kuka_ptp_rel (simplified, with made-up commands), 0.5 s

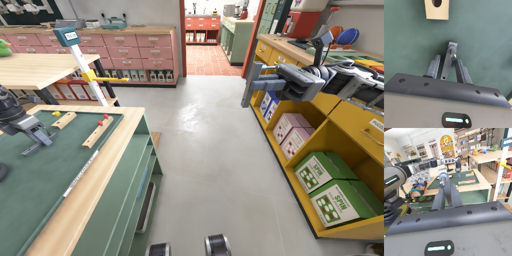R joints 62 76 -60 104 -8 63 -85, 403 -193 268, 2 100 -1, 100 -2 0, 15. L joints 87 51 -99 38 -82 82 -36, 525 525 20, 0 0 -100, -38 -92 0, 37. Torso joints 278. Base. Head -7 43. Camera 122 -10 406, 72 -9 -69, -12 -99 0

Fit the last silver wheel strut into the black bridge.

R: PTP_REL {A1 -0.03, A2 -1.25, A3 -0.23, A4 -0.73, A5 -0.67, A6 -0.35, A7 -0.03}
R: GRIP(0.3)
L: PTP_REL {A1 -0.24, A2 -0.25, A3 0.05, A4 -0.55, A5 0.10, A6 -0.09, A7 -0.29}
L: GRIP(0.5)
